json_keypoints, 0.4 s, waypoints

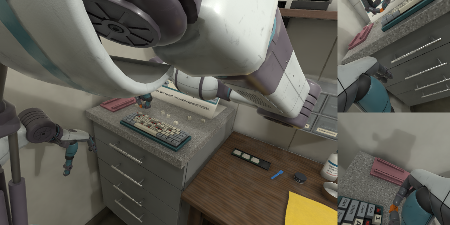R 583 76 918, 2 -2 -100, 55 84 -1, 3, tips 24 40 133, 27 73 136, 9 54 90. L 292 200 782, 2 2 -100, -100 1 -2, 119, tips 22 14 152, 30 -130 154, 6 -130 154. Base. Camera -162 -305 1332, 84 28 -47, 35 -93 7
{"right": {"points": [580.7, 78.4, 1038.3, 576.4, 66.4, 918.4, 589.0, 85.8, 918.3], "thumb": [24.1, 40.1, 133.4], "index": [26.7, 73.2, 135.7], "middle": [9.0, 54.0, 90.4]}, "left": {"points": [289.8, 197.3, 902.1, 222.4, 200.7, 780.9, 361.4, 198.7, 783.3], "thumb": [21.5, 13.8, 151.9], "index": [29.9, -129.6, 153.6], "middle": [5.8, -130.1, 154.5]}, "base": [0.0, 0.0, 0.000]}

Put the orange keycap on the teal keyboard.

{"right": {"points": [555.1, 88.1, 1032.5, 551.6, 77.7, 912.5, 558.7, 98.4, 912.5], "thumb": [24.2, 41.2, 133.1], "index": [26.8, 73.0, 135.3], "middle": [9.0, 54.0, 90.3]}, "left": {"points": [290.1, 197.3, 902.3, 222.7, 200.8, 781.1, 361.7, 198.7, 783.6], "thumb": [21.4, 13.5, 151.9]}}
